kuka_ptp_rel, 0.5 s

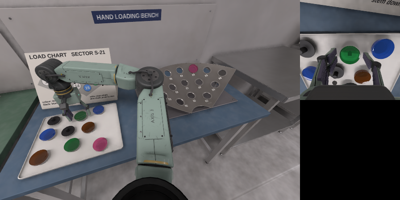R joints 5 103 -86 92 -77 93 -110, 625 360 885, 0 0 -100, 30 -95 0, 74. Torso joints 599. Base. Head 0 42. Camera 239 0 1335, 74 0 -67, 0 -100 0

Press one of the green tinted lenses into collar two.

PTP_REL {A1 0.02, A2 -0.03, A3 -0.01, A4 0.04, A5 -0.02, A6 -0.03, A7 0.05}
GRIP(18.6)
